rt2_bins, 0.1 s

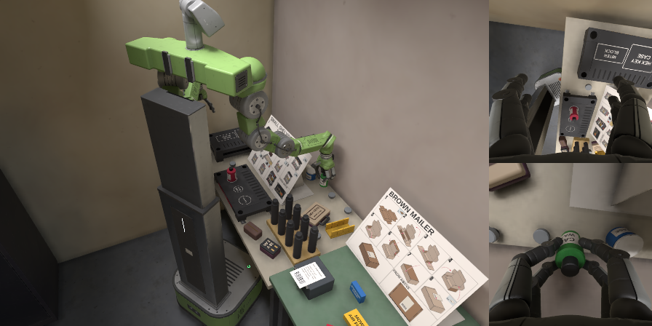R 528 -371 816, 7 -5 -100, 39 92 -1, 22, tips 20 -18 146, 18 20 146, -18 19 146, -18 -19 146. L 385 371 1050, 0 0 -100, 91 -43 0, 126, tips 18 74 147, 18 -74 147, -18 -74 147, -18 74 147. Base. Camera -826 -866 2022, 62 48 -62, 59 -81 -3

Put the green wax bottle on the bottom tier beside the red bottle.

0 122 118 142 128 127 125 240 128 128 128 128 128 128 128 128 128 128 128 128 128 128 128 128 128 128 0 128 128 128 128 128 128 128 128 128 128 128 128 128 128 128
